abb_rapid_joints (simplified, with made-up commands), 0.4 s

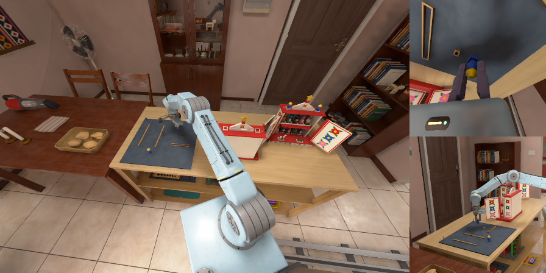R joints -6 67 11 55 -30 69 70, 730 127 91, -1 0 -100, 95 31 0, 18. Torso joints 585. Base. Head -19 49. Camera 14 160 770, 62 -21 -76, -32 -95 0
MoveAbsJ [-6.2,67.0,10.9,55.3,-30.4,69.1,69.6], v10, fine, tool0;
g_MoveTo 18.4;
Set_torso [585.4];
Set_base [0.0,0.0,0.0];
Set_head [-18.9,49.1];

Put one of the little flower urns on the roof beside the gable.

MoveAbsJ [-1.3,55.2,11.8,68.6,-29.6,67.5,67.6], v300, fine, tool0;
g_MoveTo 0.0;
Set_base [0.0,-0.1,0.0];
